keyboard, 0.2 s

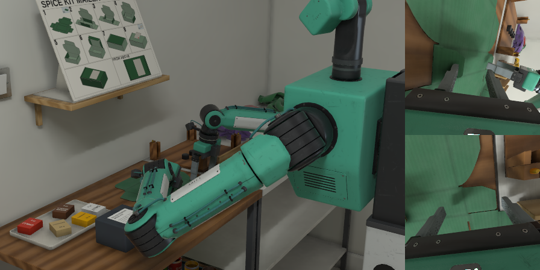R 8 798 2010, -14 99 3, 53 4 85, 110. L -83 788 1860, 20 55 81, 32 -82 48, 54. Base. Camera 1652, 0 31 95, 100 -1 0

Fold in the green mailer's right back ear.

R> a2 f13 s1 k3 l5 L> f1 z2
